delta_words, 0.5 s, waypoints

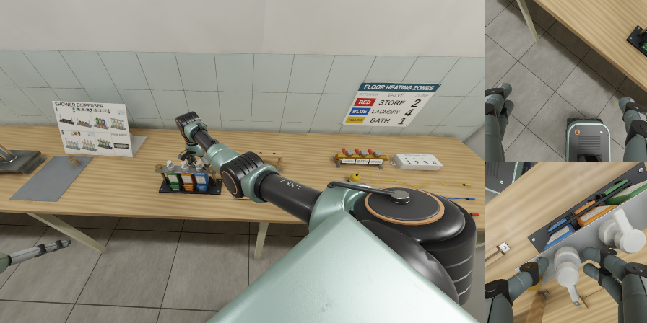R -194 617 541, 0 100 0, -85 0 52, 42, tips 0 -30 146, 12 29 146, -12 29 147. L -504 471 110, -20 91 37, 82 -5 56, 126, tips 0 75 145, 12 -74 147, -12 -74 147. Base. Head -35 47. Camera 1594, 0 73 68, 100 0 0

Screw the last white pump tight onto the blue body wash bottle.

R right 1 up 1 away 1 cw 1 close 9t500505500i500496500m500495500 L right 0 tipaway 0 B500500500
